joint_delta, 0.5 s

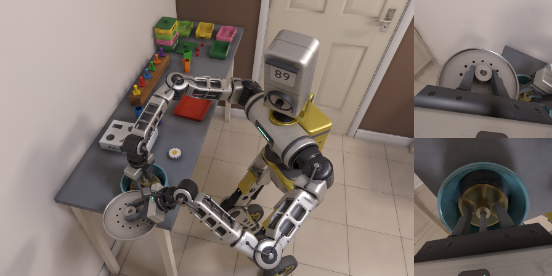R joints 107 17 -114 67 -67 79 -82, 548 -110 72, 0 0 -100, -81 -59 0, 52. L joints 67 26 -50 95 41 -68 29, 625 63 180, 77 -36 -53, -42 -91 0, 35. Torso joints 357. Base. Camera 613 613 1044, -28 -62 -73, -91 42 0

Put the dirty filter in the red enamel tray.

R497501499502497496501474 L500500500501500500500490 B500500500
